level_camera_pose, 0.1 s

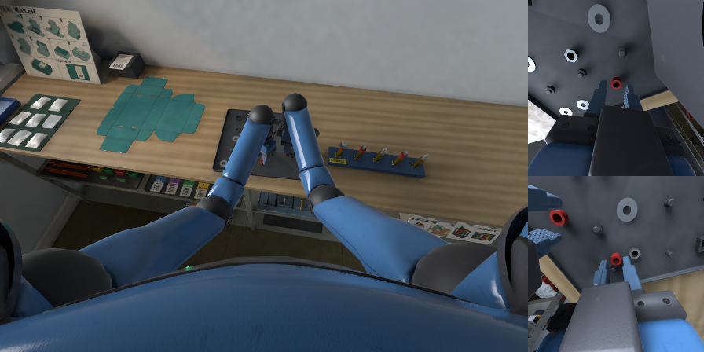R 97 711 510, 1 100 -1, 25 0 97, 27. L -7 711 463, 0 100 0, 72 0 -69, 34. Base. Camera 756, 0 88 47, 100 0 0
R524678378501600499525500597027 L498678366500600500572500431034 B500500500

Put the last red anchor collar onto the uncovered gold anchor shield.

R524681378 L498682366
